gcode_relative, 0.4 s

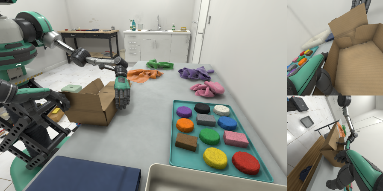R 480 -254 918, 51 5 -86, 7 99 10, 71, tips 15 3 124, 21 90 125, 4 89 125, -13 92 121, -27 92 108. L 615 -9 840, -8 -25 -97, -44 88 -19, 96, tips 15 27 115, 21 -120 115, 4 -120 117, -12 -121 113, -28 -116 93. Base. Camera 879 -609 1228, -18 86 -47, 98 21 0

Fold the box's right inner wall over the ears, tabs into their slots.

T1 G91 G1 X-3.7 Y25.7 Z13.8 A10.7 B6.3 C-8.0 S72.6
T1 M100 (middle) 0.1 1.3 0.1
T1 M100 (ring) -0.1 -1.5 0.3
